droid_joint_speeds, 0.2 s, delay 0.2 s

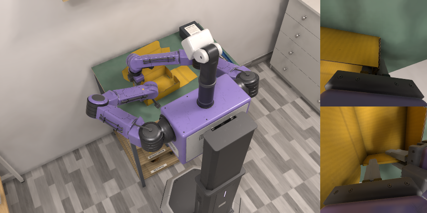R joints 79 -3 93 58 -75 -101 1, 559 77 81, 12 1 -99, -99 -2 -12, 0. L joints 92 30 61 111 -113 -77 123, 506 79 26, 54 2 -84, -3 100 0, 14. Torso joints 743. Base. Camera -555 497 1475, 53 -26 -81, -51 -86 -6

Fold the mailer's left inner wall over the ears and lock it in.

[0.00, 0.00, 0.00, 0.00, 0.00, 0.00, 0.00, 1.00, -0.01, 0.00, 0.00, 0.00, -0.01, 0.00, 0.00, 0.88, 0.000, 0.000, 0.000, 0.00]
